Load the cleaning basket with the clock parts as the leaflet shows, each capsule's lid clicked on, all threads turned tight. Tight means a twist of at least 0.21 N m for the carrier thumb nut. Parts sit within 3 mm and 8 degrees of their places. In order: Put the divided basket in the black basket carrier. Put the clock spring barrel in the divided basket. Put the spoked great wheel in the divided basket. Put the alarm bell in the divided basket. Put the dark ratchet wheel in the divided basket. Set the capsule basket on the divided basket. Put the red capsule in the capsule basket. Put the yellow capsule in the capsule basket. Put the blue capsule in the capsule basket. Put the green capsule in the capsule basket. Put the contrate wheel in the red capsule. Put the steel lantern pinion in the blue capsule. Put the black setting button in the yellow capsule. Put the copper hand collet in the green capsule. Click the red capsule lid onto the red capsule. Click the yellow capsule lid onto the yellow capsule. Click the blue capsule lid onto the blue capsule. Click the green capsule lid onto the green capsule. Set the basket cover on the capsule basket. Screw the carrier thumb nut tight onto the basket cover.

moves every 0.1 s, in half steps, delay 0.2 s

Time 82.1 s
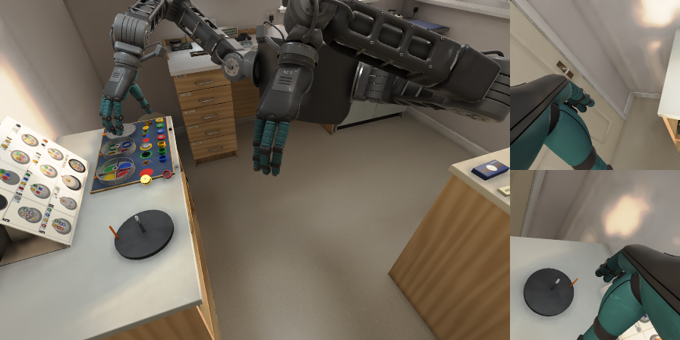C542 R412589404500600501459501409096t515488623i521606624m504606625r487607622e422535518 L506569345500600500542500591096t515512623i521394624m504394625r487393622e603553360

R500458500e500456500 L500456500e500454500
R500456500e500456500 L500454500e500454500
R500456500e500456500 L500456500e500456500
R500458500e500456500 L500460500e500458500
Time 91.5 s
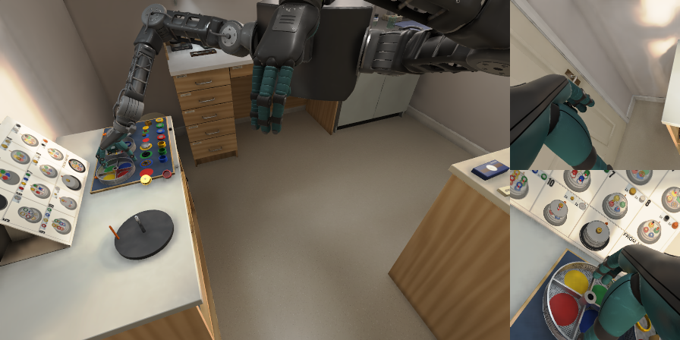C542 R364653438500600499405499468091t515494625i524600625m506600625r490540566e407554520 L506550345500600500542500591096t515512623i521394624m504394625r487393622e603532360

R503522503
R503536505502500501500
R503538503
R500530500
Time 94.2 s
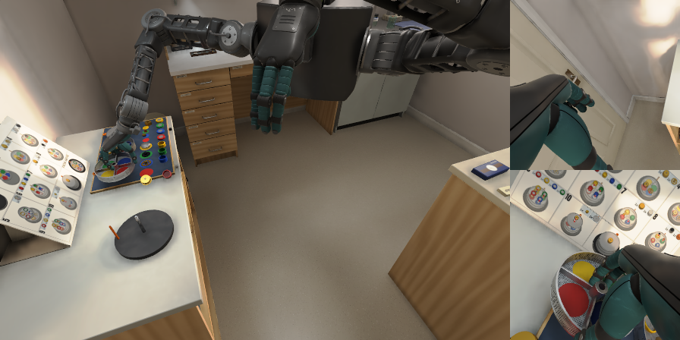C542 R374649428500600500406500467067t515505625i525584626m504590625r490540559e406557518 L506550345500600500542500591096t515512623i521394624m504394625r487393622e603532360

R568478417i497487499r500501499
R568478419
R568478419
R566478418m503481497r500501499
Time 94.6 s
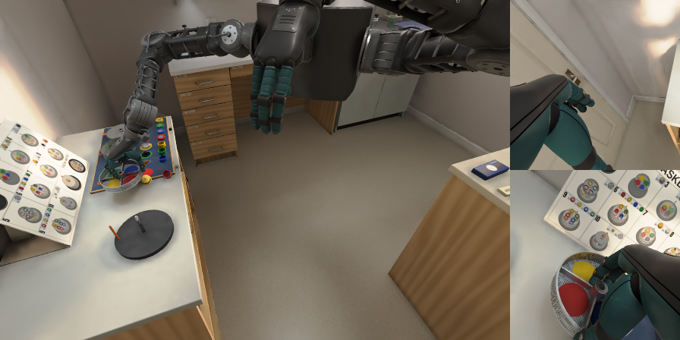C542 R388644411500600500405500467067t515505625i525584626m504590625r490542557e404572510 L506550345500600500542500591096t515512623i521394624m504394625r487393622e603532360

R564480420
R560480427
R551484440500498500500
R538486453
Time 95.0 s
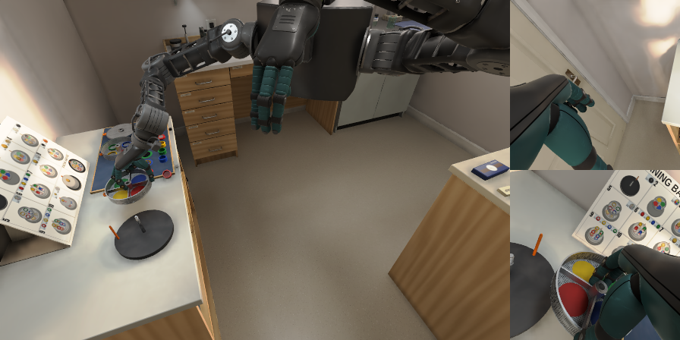C542 R403640394500600500405500467067t515505625i526584626m505590625r490543556e405588494 L506550345500600500542500591096t515512623i521394624m504394625r487393622e603532360

R520492474
hold
hold
hold
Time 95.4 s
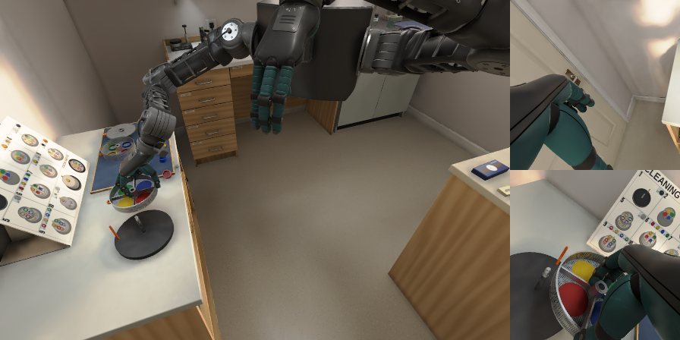C542 R409638386500600500406500467067t515505625i526584626m505590625r490543556e407595482 L506550345500600500542500591096t515512623i521394624m504394625r487393622e603532360

R508496473496500501500
R515494447495500503500e510514450
R523494426495500503500e518518432
R522494424495500503500i495487499e522518431
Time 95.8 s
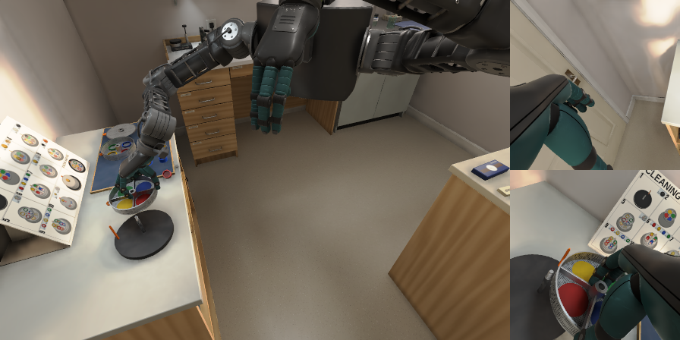C542 R410638383500600499406500467067t515505625i526584626m505590625r490543556e408596481 L506550345500600500542500591096t515512623i521394624m504394625r487393622e603532360

R520500439497500503500e521514443
R513506460
R505504480499500502500
hold
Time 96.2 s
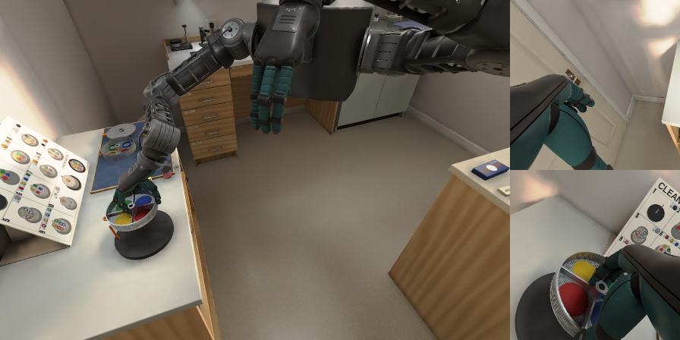C542 R415638369498600497406497467067t515505625i525584626m505590625r490543556e412599467 L506550345500600500542500591096t515512623i521394624m504394625r487393622e603532360

hold
hold
R500500500
R502502500500498500500
R504504499
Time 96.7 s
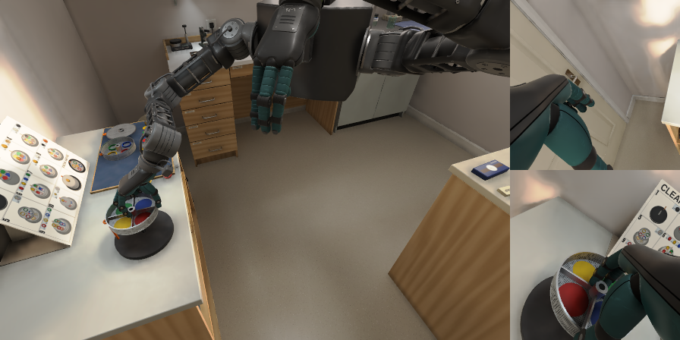C542 R415639367498600496406497467067t515505625i525584626m505590625r490543556e413600465 L506550345500600500542500591096t515512623i521394624m504394625r487393622e603532360

R502506500500498502500
R502508500
R500510500
R500508498
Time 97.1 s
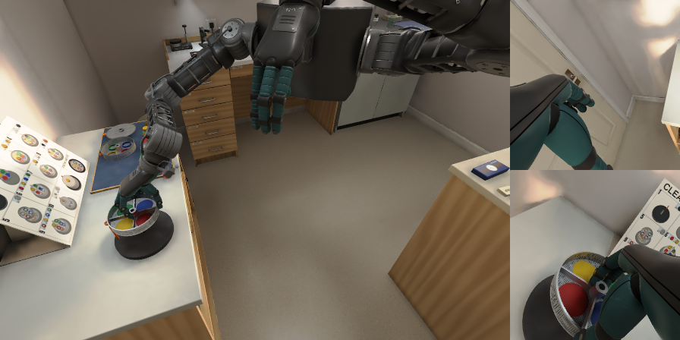C542 R416640367498600496406497466067t515505625i525584626m505590625r490543556e413601465 L506550345500600500542500591096t515512623i521394624m504394625r487393622e603532360

R498508499
R498508499
R498508500
R500508500
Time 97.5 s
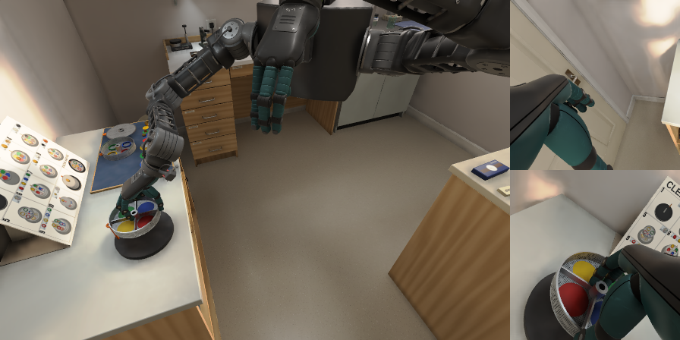C542 R416643367498600496406497465067t515505625i525584626m505590625r490543556e414601465 L506550345500600500542500591096t515512623i521394624m504394625r487393622e603532360

R500508500
R500508500
R500508498
R500510498
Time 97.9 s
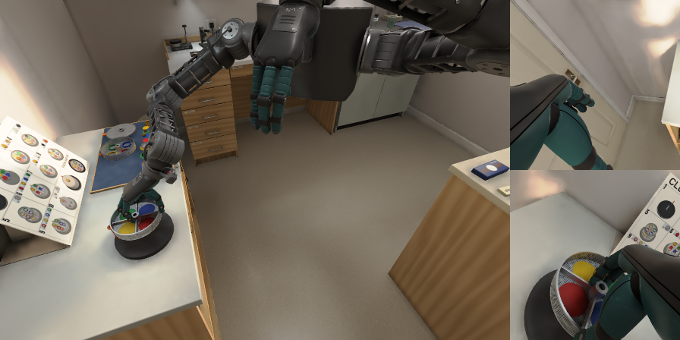C542 R416645367498600497406497465067t515505625i525584626m505590625r490543556e414602466 L506550345500600500542500591096t515512623i521394624m504394625r487393622e603532360

R500510500i495486498m504480496
R498508500
R498508500
R498508499
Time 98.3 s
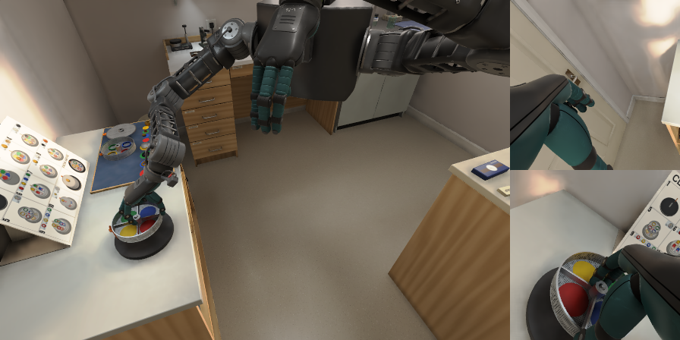C542 R416648367498600496406497465067t515505625i525584626m505590625r490543556e415603466 L506550345500600500542500591096t515512623i521394624m504394625r487393622e603532360

R500508498
R500508500
R500508500
R500508500
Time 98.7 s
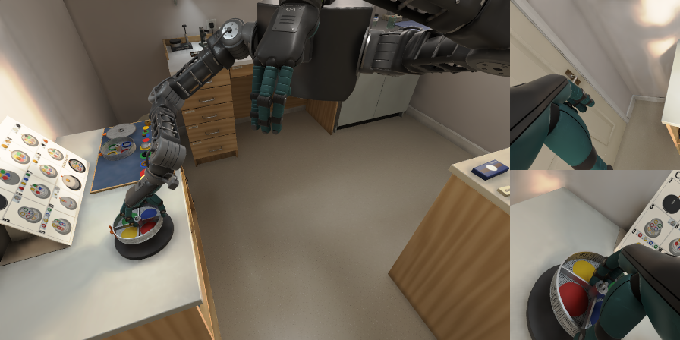C542 R416650367498600497406497465067t515505625i525584625m506590625r490543556e415604466 L506550345500600500542500591096t515512623i521394624m504394625r487393622e603532360

R500508498
R500510500
R500510500
R500510500
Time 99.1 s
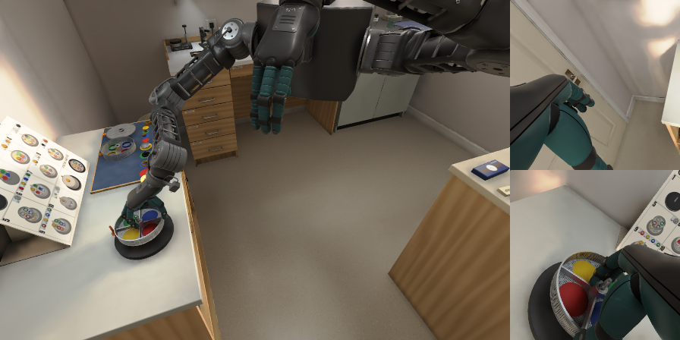C542 R416653367498600496406497465067t515505625i525584625m506590625r490543556e415605466 L506550345500600500542500591096t515512623i521394624m504394625r487393622e603532360

R498508499
R498508499
R500508498
R500508500
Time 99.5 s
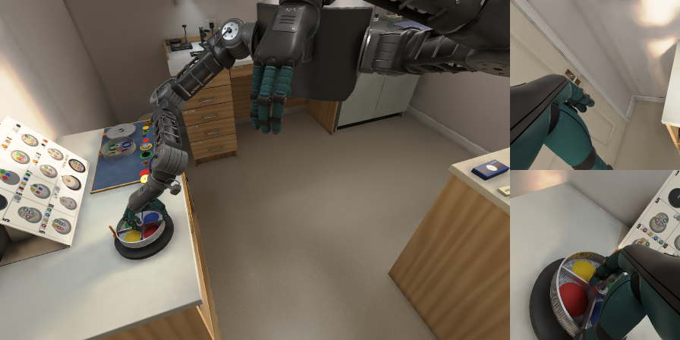C542 R416656367498600497406497465067t515505625i525584625m506590625r490543556e416606466 L506550345500600500542500591096t515512623i521394624m504394625r487393622e603532360

R500508500
R498508500
R500508498
R500506498
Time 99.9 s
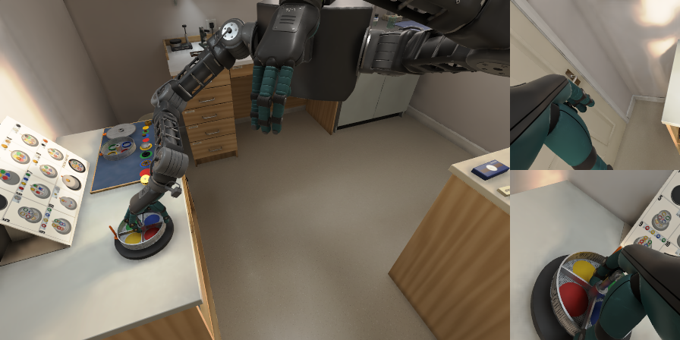C542 R416658367498600496406497465067t515505625i525584625m506590625r490543556e416606466 L506550345500600500542500591096t515512623i521394624m504394625r487393622e603532360

hold
hold
hold
R498500500t501517500i497493500m501490499
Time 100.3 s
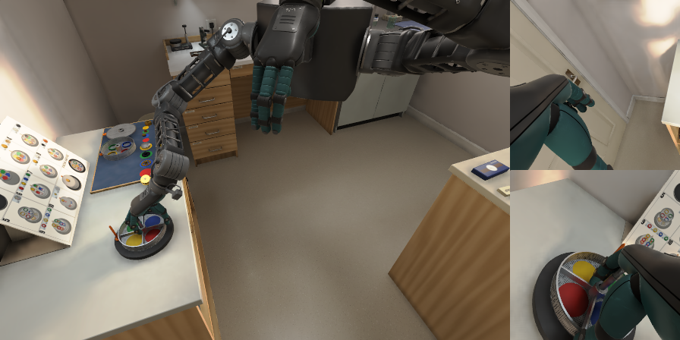C542 R416660367498600496406497465068t515504625i525584625m505590625r490543556e417607466 L506550345500600500542500591096t515512623i521394624m504394625r487393622e603532360

Rt500499500i500499500m500499500
R500500500500500500500t500498500i500502500m500502500
Rt500497500i500504500m501504500
Rt500494500i499512500m501508500r500499502
Rt500494500i498513500m502508500r500499505
R500500500t500498500m502508500r500499505
Ri499501500r500499506
Ri500498500m502503499r500499505
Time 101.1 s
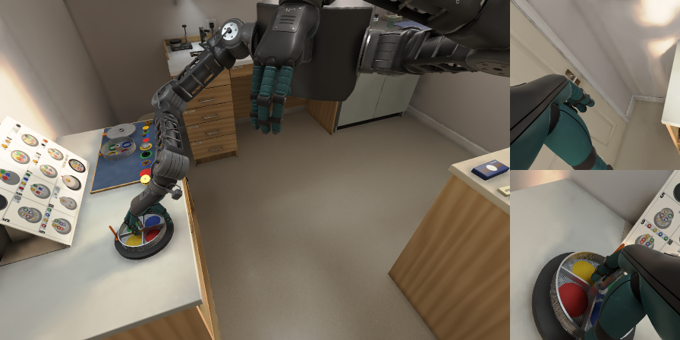C542 R416660367498600496406497465085t515497625i524596626m505597626r490542558e417607466 L506550345500600500542500591096t515512623i521394624m504394625r487393622e603532360

Rr500499504
R500492498i500499500e494492500
R500478498m501500500e491486498
R500458498
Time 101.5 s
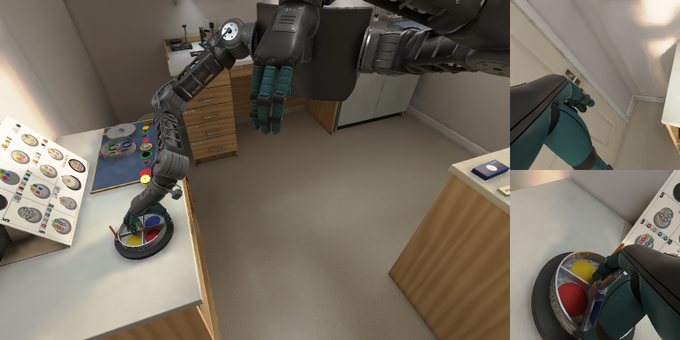C542 R416660367498600497406497466086t515497625i524597626m506600625r490540565e417607466 L506550345500600500542500591096t515512623i521394624m504394625r487393622e603532360

R502440500m500497501
R499432504m499496501
R495430512
R491446521
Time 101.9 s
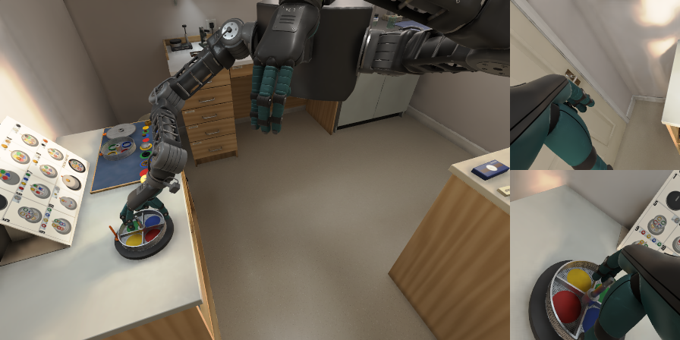C542 R416652367498600496406497465086t515497625i523597626m507600625r490540565e415604466 L506550345500600500542500591096t515512623i521394624m504394625r487393622e603532360

R487474530
R488494528
R493500514
R499500502
